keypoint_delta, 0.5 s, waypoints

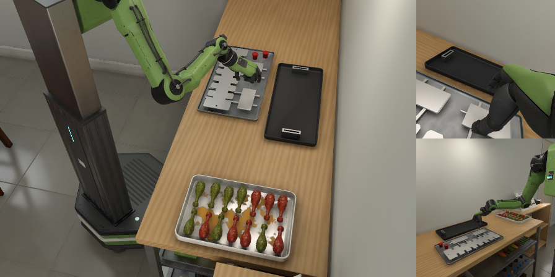R 151 1104 1317, 14 97 22, 96 -7 -27, 46, tips 15 5 124, 15 88 125, 6 44 74, -10 40 66. Base. Camera 1200, -1 74 67, 100 1 0

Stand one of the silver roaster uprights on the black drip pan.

R518573511485496502477506507t500501500i500500500m500500500r500500500 B500500500
